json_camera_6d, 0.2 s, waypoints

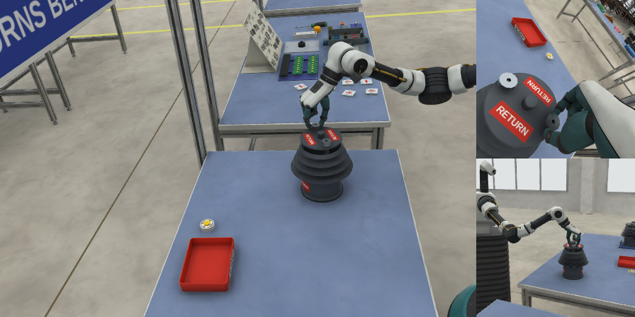R 244 -108 1365, 12 81 57, -93 30 -22, 11, tips 16 29 124, 15 66 125, 7 45 63, -10 41 57, -21 41 51. Base. Camera 923, -12 -82 -56
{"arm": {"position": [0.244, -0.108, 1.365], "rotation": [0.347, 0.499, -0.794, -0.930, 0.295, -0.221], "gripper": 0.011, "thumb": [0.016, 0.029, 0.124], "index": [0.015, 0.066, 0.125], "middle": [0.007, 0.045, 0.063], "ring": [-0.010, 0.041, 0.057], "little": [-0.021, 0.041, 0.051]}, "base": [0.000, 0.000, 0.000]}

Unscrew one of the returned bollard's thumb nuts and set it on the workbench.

{"arm": {"position": [0.243, -0.108, 1.365], "rotation": [0.724, 0.310, -0.616, -0.680, 0.474, -0.560], "gripper": 0.000, "thumb": [0.016, 0.043, 0.120], "index": [0.017, 0.055, 0.122], "middle": [0.007, 0.045, 0.062], "ring": [-0.010, 0.041, 0.057], "little": [-0.021, 0.041, 0.051]}, "base": [0.000, 0.000, 0.000]}
